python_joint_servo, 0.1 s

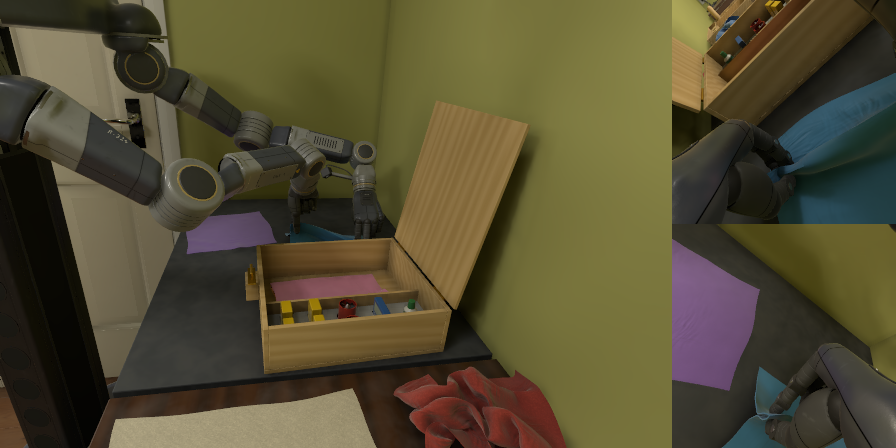R joints -27 59 -52 42 69 -62 -50, 423 259 54, 0 0 -100, -19 98 0, 2, tips 14 25 124, 19 39 121, 6 45 63, -10 43 56, -22 42 51. L joints 34 60 -61 33 89 -77 -92, 592 260 15, 1 0 -100, -19 98 0, 0, tips 17 -46 121, 23 -59 125, 6 -63 122, -10 -43 56, -22 -42 51. Torso joints 564. Base. Camera 579 -656 469, -5 91 -40, 100 8 5
right.servo_j([-0.463, 1.022, -0.900, 0.735, 1.212, -1.084, -0.873])
right.gripper.move(0.002)
right.move_thumb(0.014, 0.025, 0.124)
right.move_index(0.019, 0.039, 0.121)
right.move_middle(0.006, 0.045, 0.063)
right.move_ring(-0.010, 0.043, 0.056)
right.move_little(-0.022, 0.042, 0.051)
left.servo_j([0.586, 1.052, -1.071, 0.579, 1.550, -1.343, -1.597])
left.gripper.move(0.000)
left.move_thumb(0.017, -0.046, 0.121)
left.move_index(0.023, -0.059, 0.125)
left.move_middle(0.006, -0.063, 0.122)
left.move_ring(-0.010, -0.043, 0.056)
left.move_little(-0.022, -0.042, 0.051)
torso.move(0.564)
base.move(0.000, 0.000, 0.000)

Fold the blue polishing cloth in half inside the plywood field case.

right.servo_j([-0.441, 1.015, -0.908, 0.793, 1.190, -1.099, -0.822])
right.gripper.move(0.000)
right.move_thumb(0.017, 0.040, 0.121)
right.move_index(0.020, 0.032, 0.117)
right.move_little(-0.021, 0.041, 0.051)
left.servo_j([0.598, 1.058, -1.071, 0.607, 1.543, -1.359, -1.578])
left.move_thumb(0.018, -0.060, 0.115)
left.move_index(0.021, -0.044, 0.120)
left.move_middle(0.006, -0.060, 0.121)
left.move_ring(-0.010, -0.043, 0.055)
left.move_little(-0.021, -0.041, 0.051)
